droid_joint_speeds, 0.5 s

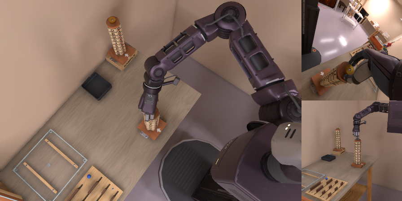R joints 99 33 -114 106 126 -46 -61, 399 -3 274, 0 0 -100, -39 92 0, 34, tips 13 17 104, 20 63 105, 6 63 105, -9 33 55, -18 33 50. Torso joints 761. Base. Camera 263 178 1083, 20 -25 -95, -79 -61 0

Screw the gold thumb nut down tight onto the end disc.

[0.01, -0.55, -0.04, -0.59, 0.26, -1.05, -1.54, 0.53, 0.000, 0.000, 0.000, 0.000, 0.000, 0.000, 0.000, 0.000, 0.000, 0.000, 0.000, 0.000, 0.000, 0.000, 0.000, -0.004, 0.000, 0.000, 0.000]
